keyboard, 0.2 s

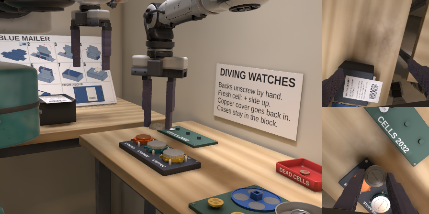R -1 215 841, 0 100 -1, 95 0 -31, 44. L -218 97 1093, 0 100 0, 78 0 -62, 128. Base. Camera 277, 1 20 98, 100 -3 0

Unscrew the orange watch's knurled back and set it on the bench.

R> d22 f12 w14 e22 x10
